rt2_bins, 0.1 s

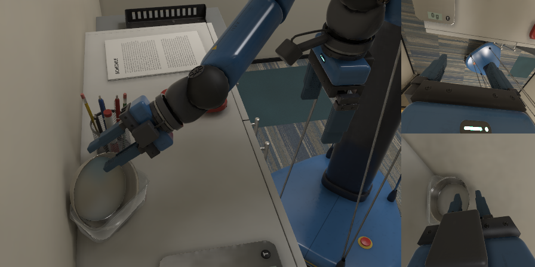R 699 -322 160, 69 -53 -48, 7 -62 78, 35. L 492 -18 266, 1 -4 -100, -74 -67 2, 94. Camera 1016 107 707, -59 -41 -70, -57 82 1

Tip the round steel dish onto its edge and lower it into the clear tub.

0 120 135 141 128 128 128 91 128 128 128 128 128 128 0
